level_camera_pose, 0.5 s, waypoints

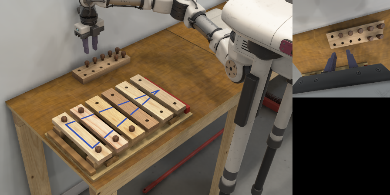R -190 849 1358, 0 100 0, 72 0 69, 31. Base. Camera 994, 3 63 78, 100 -4 0
R452712590500600500572500569031 B500500500

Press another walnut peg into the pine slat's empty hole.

R449726596500600500572500569031 B499500500
